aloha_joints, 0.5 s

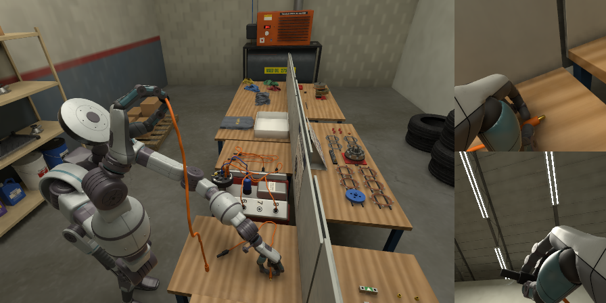R joints 96 25 14 100 -97 42 166, 671 -357 948, 69 68 26, -18 -18 97, 12, tips 21 44 152, 35 76 155, 9 76 154. L joints 94 -1 -77 41 46 -46 56, 979 -175 6, 1 -26 -96, -100 0 -1, 0, tips 24 -47 132, 26 -78 135, 9 -56 78. Torso joints 459. Base. Camera 940 -898 1148, -17 84 -52, 98 17 -4
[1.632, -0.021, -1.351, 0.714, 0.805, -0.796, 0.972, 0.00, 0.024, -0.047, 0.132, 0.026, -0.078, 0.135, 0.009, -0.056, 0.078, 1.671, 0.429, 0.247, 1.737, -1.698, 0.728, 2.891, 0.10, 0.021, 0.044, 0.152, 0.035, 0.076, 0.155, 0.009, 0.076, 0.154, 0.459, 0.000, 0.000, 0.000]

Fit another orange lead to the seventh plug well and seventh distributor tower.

[1.632, -0.021, -1.351, 0.713, 0.805, -0.795, 0.972, 0.15, 0.024, -0.033, 0.133, 0.025, -0.086, 0.135, 0.009, -0.054, 0.091, 1.672, 0.429, 0.247, 1.736, -1.696, 0.728, 2.888, 0.00, 0.025, 0.075, 0.139, 0.031, 0.056, 0.148, 0.008, 0.062, 0.147, 0.459, 0.000, 0.000, 0.000]
